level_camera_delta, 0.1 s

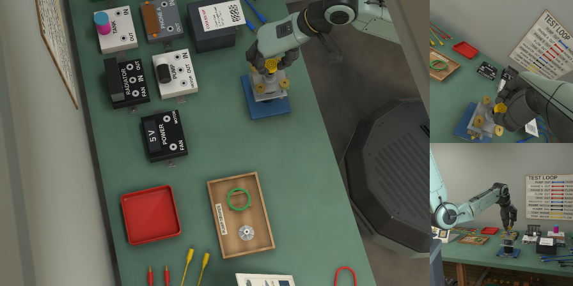R 153 1411 730, 0 100 0, -100 0 -7, 22, tips 19 37 148, 31 75 150, 8 82 149, -14 52 67. Base. Camera 1591, 1 94 35, 100 -1 0

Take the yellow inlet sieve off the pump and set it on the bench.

R503490495500500500485t502516495i498491497m500492497r500500500 B500500500
